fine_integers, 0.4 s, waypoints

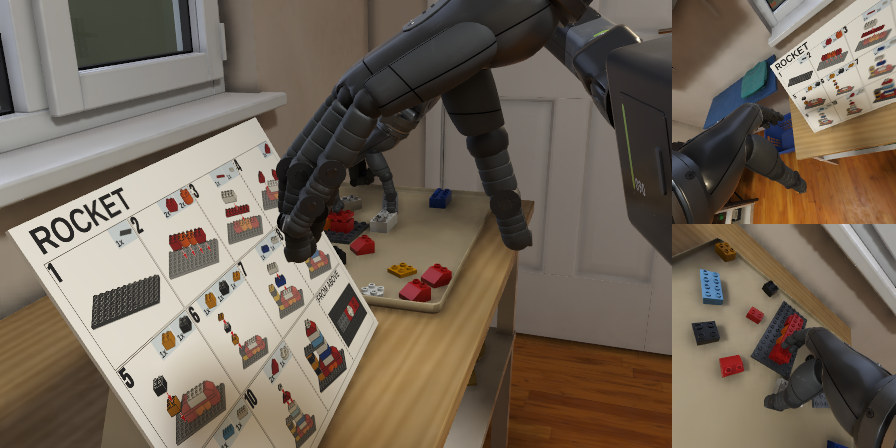R 470 -320 61, -7 2 -100, 95 -31 -7, 82, tips 15 -2 124, 24 95 125, 6 95 124, -10 40 66, -21 39 60. L 398 423 278, 0 0 -100, -100 0 0, 96, tips 15 12 123, 21 -106 124, 4 -106 125, -13 -107 122, -28 -104 102. Base. Camera 401 788 406, 10 -94 -32, -99 -10 -3
47017,-31960,6120,-24940,-18170,687,8202,1512,-187,12421,2360,9499,12530,608,9530,12441,-1007,4011,6571,-2091,3911,5961,39782,42304,27796,22204,-22200,-26,9600,1506,1198,12309,2107,-10568,12423,400,-10622,12529,-1252,-10688,12155,-2813,-10439,10221,0,0,0

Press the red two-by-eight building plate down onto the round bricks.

51281,-33449,7794,-24578,-17942,1160,8167,1507,-188,12419,2389,9475,12541,636,9466,12663,-1012,4014,6565,-2127,3912,5990,39901,42255,27873,22207,-22202,-32,9600,1507,1197,12309,2107,-10568,12423,400,-10622,12529,-1252,-10688,12155,-2813,-10439,10221,10,-3,0
